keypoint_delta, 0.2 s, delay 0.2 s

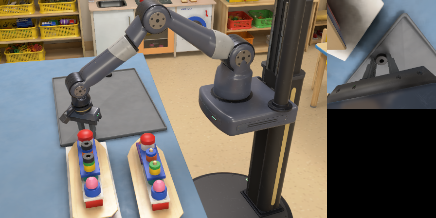R -276 844 1243, 5 98 17, -95 -1 31, 31. Base. Camera 865, 0 51 86, 100 0 0

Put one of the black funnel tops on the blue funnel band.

R500447500490500503511501497 B500500500
